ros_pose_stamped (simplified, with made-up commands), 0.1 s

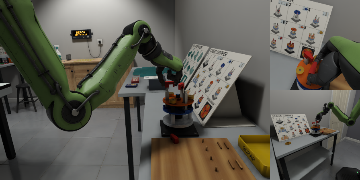R 541 -208 183, 26 30 -92, 76 -65 0, 16, tips 15 25 124, 15 68 125, 7 43 65, -10 42 57. Base. Camera 55 -676 352, 56 78 -27, 81 -59 -5
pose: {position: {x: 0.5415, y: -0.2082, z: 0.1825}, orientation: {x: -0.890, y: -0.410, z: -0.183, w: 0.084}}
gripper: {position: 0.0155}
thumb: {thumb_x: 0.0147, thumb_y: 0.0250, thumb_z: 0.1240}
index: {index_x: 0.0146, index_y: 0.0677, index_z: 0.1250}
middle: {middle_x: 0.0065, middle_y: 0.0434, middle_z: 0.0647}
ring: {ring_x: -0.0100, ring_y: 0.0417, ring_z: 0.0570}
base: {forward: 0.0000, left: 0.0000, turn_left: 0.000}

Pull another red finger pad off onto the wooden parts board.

pose: {position: {x: 0.5418, y: -0.2085, z: 0.1931}, orientation: {x: -0.891, y: -0.406, z: -0.184, w: 0.083}}
gripper: {position: 0.0007}
thumb: {thumb_x: 0.0172, thumb_y: 0.0521, thumb_z: 0.1150}
index: {index_x: 0.0193, index_y: 0.0405, index_z: 0.1151}
middle: {middle_x: 0.0065, middle_y: 0.0444, middle_z: 0.0632}
ring: {ring_x: -0.0100, ring_y: 0.0417, ring_z: 0.0569}
